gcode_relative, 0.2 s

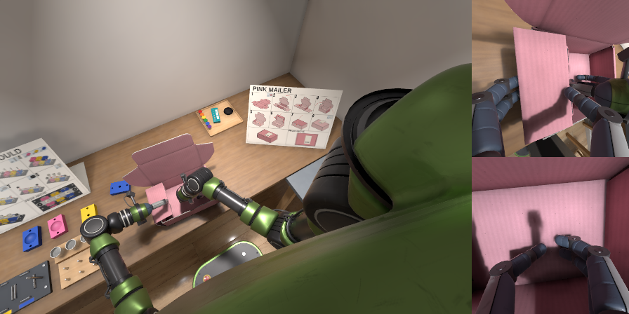R 446 -23 19, 17 -9 -98, -11 -99 7, 15, tips 0 -15 143, 12 16 145, -12 20 145. L 459 107 93, 29 -51 -81, -26 -86 44, 64, tips 0 30 144, 12 -51 146, -12 -50 146. Base. Camera 86 -33 914, 42 -26 -87, -52 -85 0

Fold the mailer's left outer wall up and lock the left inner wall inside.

T1 G91 G1 X0.0 Y0.0 Z0.0 A0.0 B0.0 C0.0 S20.3
T1 M100 (thumb) 0.0 -1.1 0.5
T1 M100 (index) 0.0 1.5 1.0
T2 G91 G1 X0.3 Y1.9 Z-2.5 A2.0 B-0.1 C0.6 S47.2
